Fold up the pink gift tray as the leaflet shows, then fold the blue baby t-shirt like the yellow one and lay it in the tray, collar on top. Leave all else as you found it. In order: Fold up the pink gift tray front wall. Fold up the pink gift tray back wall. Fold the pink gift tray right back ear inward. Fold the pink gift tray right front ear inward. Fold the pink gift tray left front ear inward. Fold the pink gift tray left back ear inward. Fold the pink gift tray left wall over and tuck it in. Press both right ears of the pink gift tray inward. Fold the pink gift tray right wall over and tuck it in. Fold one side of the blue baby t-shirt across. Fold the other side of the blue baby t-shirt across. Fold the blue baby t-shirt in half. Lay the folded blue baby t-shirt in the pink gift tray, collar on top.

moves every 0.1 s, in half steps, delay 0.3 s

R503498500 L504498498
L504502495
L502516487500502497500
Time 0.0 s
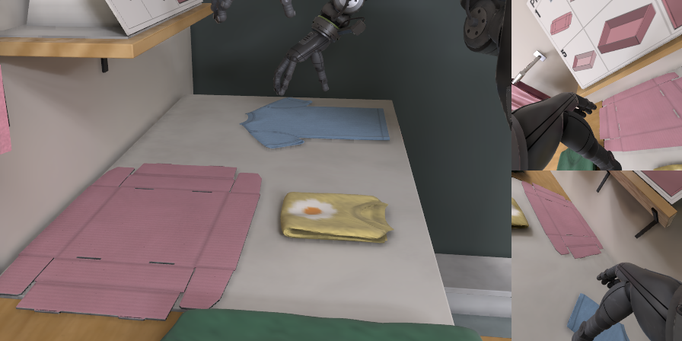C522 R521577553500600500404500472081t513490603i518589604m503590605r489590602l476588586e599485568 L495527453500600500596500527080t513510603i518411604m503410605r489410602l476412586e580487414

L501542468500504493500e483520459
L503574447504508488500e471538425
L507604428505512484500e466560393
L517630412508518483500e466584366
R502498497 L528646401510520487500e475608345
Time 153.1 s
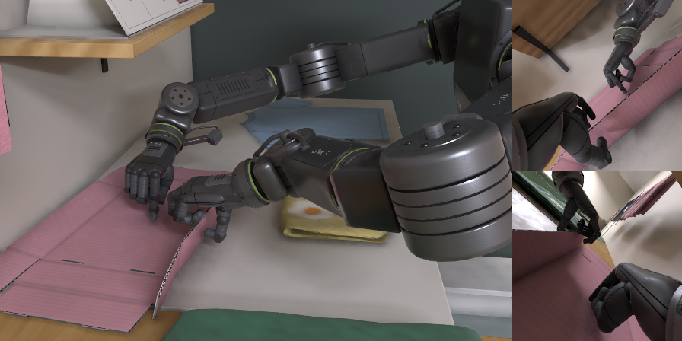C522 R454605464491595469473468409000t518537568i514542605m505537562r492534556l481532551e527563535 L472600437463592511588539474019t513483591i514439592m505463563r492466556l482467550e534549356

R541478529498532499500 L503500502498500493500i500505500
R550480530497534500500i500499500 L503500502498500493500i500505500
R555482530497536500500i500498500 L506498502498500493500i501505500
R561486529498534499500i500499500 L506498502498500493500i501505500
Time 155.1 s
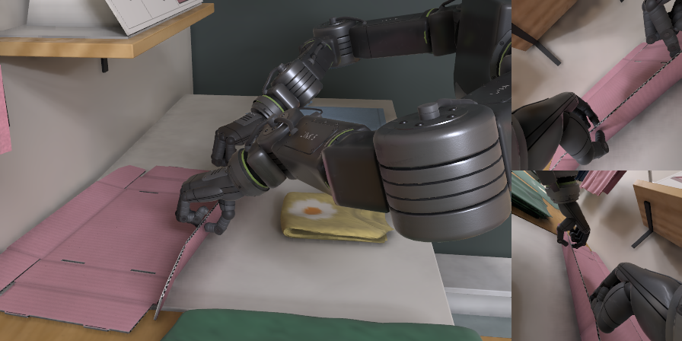C522 R485596476473595482422468447000t518537568i515539604m505537562r492534556l481532551e541556567 L474600437475597507593526473000t514473591i516458592m505463562r492466556l482467550e533547358

R508498509 L508498509500498500500t501495496i501507496m500500498r500500498l500500498
R513498515500498500500 L515498517t501492494i502510493m500500497
R517498523i499500500 L522498524500496500500t501490495r500500497
R520500530500496500500 L525500529t501489495i502509494m500500497l500500498
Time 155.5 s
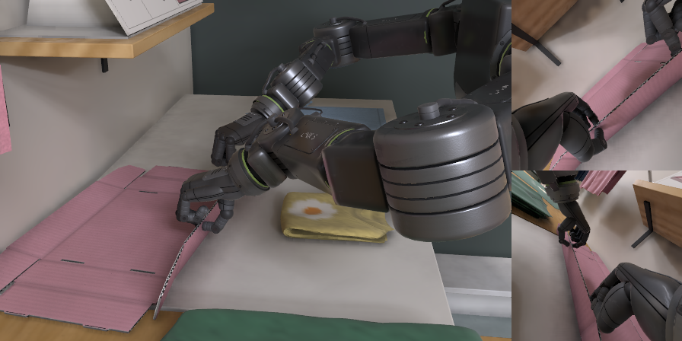C522 R485596477473595482422468447000t518537568i515538604m505537562r492534556l481532551e541556568 L475600437475597507593526474000t515470590i516458591m505463561r492466555l482467549e532547358

R523500535500496500500i499502501 L529500532500496500500r500500498
R524500538500496500500 L531498536500496500500m500500497r500500498l501500498e473500529
R527498541500494500500i500502501 L534498541500496500500i502510493r500500498l501499498
R529498542500494500500 L536498542500496500500
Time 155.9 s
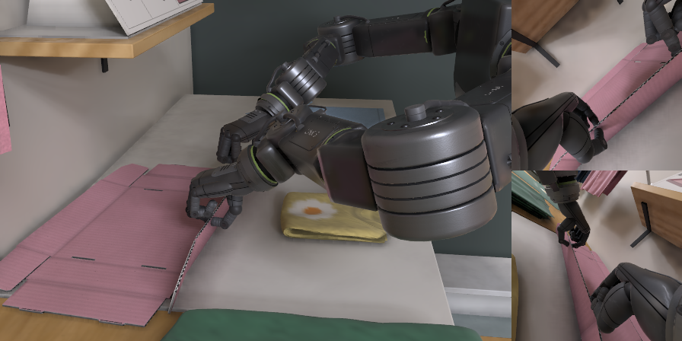C522 R488596481473595481423468446000t518537568i515539604m505537562r492534556l481532551e545555572 L478600441475597507593526475000t514470590i516458591m505463558r492466552l482467547e530548360

R529498545500494500500 L537500543500494500500m500500498r500500498l500500498
R530500546500494500500 L539498545500494500500
R530500546500494500500 L538498546500494500500m500500498r500500498l500500498e464506548
R530500546500494500500 L539500547e453460565
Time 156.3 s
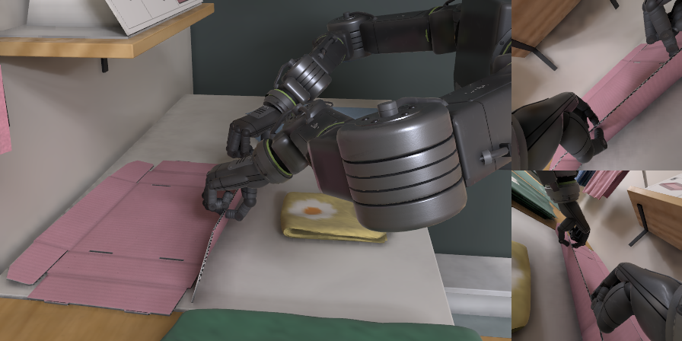C522 R492596488474595481424467443000t518537568i515541605m505537562r492534556l481532551e552554578 L484600448475597506594526478000t515470591i516459591m505463556r492466550l483466545e525549366

R530500546 L539500547500496500500m500499498r500499499
R529498545500494500500i500499500 L537498543500494500500e446374604
R529498542 L535498539498494499500e456370614
R527498541500494500500 L531498536498494499500e469374617
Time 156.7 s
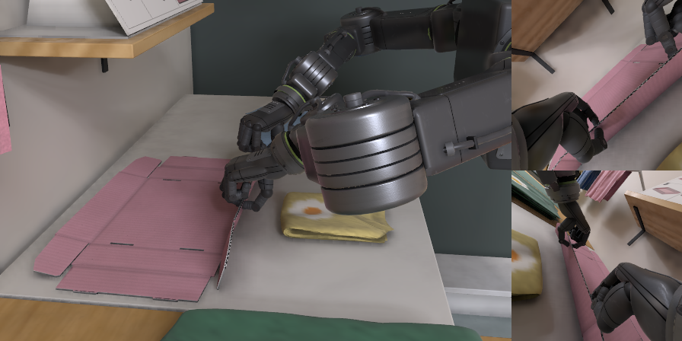C522 R497596495474594480426467441000t518537568i515541605m505537562r492534556l481532551e560552584 L490600456474596506595526481000t515470591i516459591m505463554r492466548l482466543e518545375

R525500537 L529498532498494499500r499499499l500499499e482404607
R522500534500496500500 L525498529498494499500e491424598
R521500529 L525498527e496442588
R517498523500496500500 L521498521498496499500e501454574
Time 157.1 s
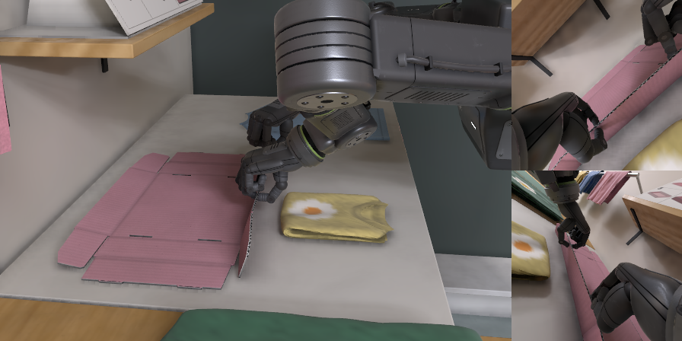C522 R501596502475594479428467439000t518537568i515540605m505537562r492534556l481532551e568550589 L495600463474596505595526484000t515470591i516459591m505462553r492466548l482466543e512526393

R513498515 L516498515e502472550
hold
hold
hold
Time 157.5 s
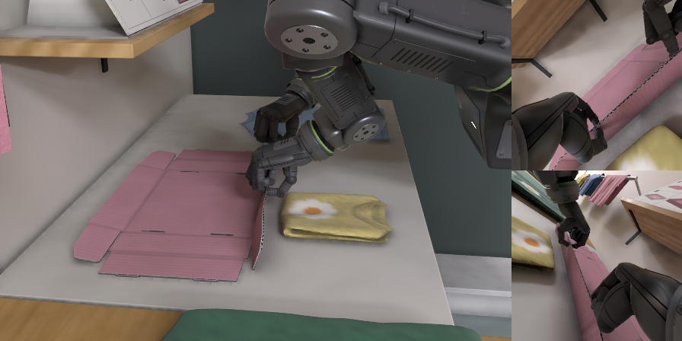C522 R504596507475594478429467437000t518537568i515540605m505537562r492534556l481532551e573548591 L499600467474597504596526486000t515470591i516459591m505462553r491465547l482465543e511517406

hold
hold
hold
R501500496 L502498497
L504498495
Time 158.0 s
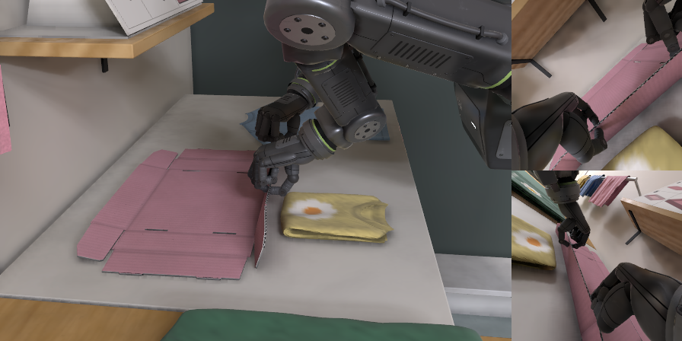C522 R504596507475594478429467437000t518537568i515540605m505537562r492534556l481532551e573547591 L499600467475597504596526486000t515470591i516459591m505462553r491465547l482465543e511517407

hold
hold
hold
R496480499500504500500
R490462500500510500500
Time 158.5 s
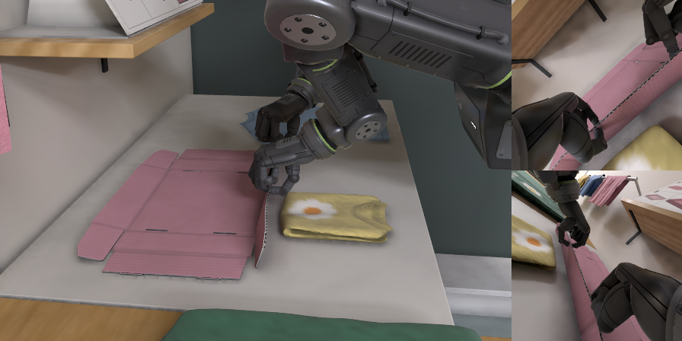C522 R504597507475594478429467437000t518537568i515540604m505537562r492534556l481532551e573548591 L499600467475597504596526486000t515470591i516459591m505462553r491465547l482465543e511517407

R480458500500514500500
R473466502500516500500
R463476502499518502500 L502500497
R455486503499520502500e470500487 L504502498
R446492502500522503500e464502485 L507502498e501496508
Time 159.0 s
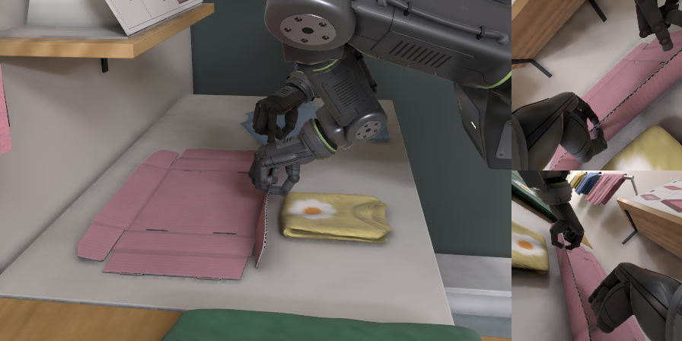C522 R501591507474594480425467442000t518537568i515540604m505537562r492534556l481532551e572546591 L499600467475597504596526486000t515470591i516459591m505462553r491465547l482465543e511517407

R439494501499522504500e459504481 L507502498e502494511
R432494501499522504500 L507502498e502492511
R425496503499522504500 L507502498e501494508
R419496501499522504500 L507502498e501496508
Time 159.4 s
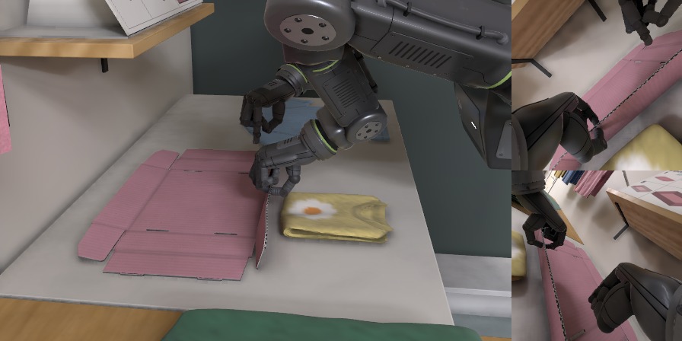C522 R492589508471594482419466451000t518537568i515540604m505537562r492534556l481532551e566546588 L500600467474597504596526486000t514470591i516459591m505462553r491465547l482465543e511516408

R413496502499522504500 L507502498e501496508
R412496501499522504500 L507502498e501496508
R413498502499520504500 L508502496e501496508
R417498500499518504500 L510502497e501498508
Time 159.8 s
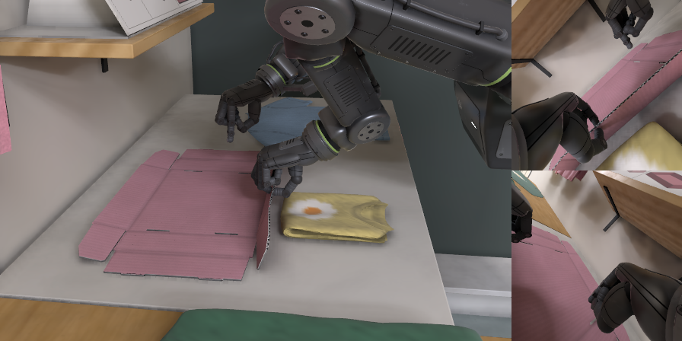C522 R480589509468594485415465461000t518537568i515540604m505537562r492534556l481532551e558548584 L501600467474597504596526486000t514470591i516458591m505462553r491465547l482465543e512515409

R426498499500516503500 Le501498508
R448498498
L504502498
R493498500499502502500
